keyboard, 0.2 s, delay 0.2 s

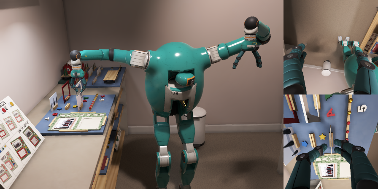R -445 602 1715, -1 100 -1, 100 1 -3, 17, tips 0 -17 146, 12 16 147, -12 17 147. L 587 410 1490, 0 100 0, -99 0 -13, 126, tips 0 75 145, 12 -74 147, -12 -74 147. Base. Camera 745, -1 35 93, 100 3 0

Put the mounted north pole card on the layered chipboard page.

R> f9 x15 thumb 0 3 0 index 0 -3 0 middle 0 -3 0
